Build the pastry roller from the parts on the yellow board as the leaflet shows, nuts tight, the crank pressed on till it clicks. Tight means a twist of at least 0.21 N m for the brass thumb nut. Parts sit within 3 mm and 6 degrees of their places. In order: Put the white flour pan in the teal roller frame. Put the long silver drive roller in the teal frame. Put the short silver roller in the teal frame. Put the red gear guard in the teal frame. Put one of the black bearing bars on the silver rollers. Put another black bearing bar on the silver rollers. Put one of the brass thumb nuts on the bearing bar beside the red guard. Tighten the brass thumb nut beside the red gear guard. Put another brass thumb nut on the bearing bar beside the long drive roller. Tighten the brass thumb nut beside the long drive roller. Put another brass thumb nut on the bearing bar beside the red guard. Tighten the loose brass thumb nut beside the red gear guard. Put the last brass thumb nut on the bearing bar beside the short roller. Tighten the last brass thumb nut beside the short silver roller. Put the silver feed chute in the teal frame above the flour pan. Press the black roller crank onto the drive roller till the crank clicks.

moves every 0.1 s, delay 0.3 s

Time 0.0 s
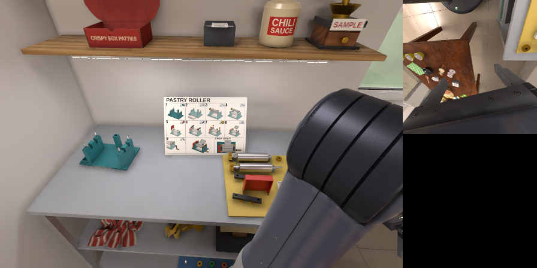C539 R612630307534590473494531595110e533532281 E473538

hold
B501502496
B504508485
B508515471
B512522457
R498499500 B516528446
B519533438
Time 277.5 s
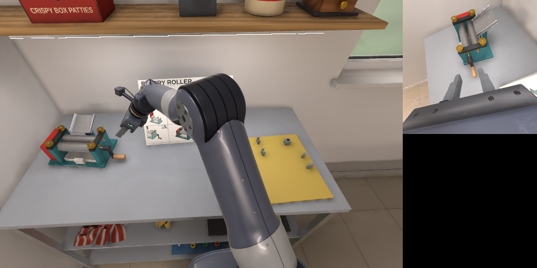C547 R422633379434575504505500600040e502552312 E497546

hold
hold
hold
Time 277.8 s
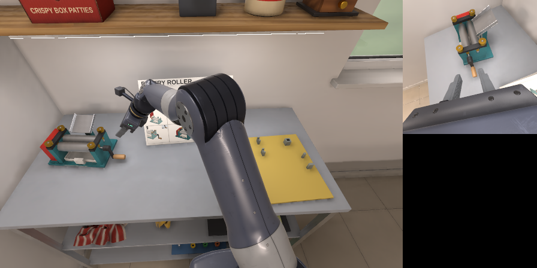C547 R422633379434575504505500600040e502552312 E497546

done
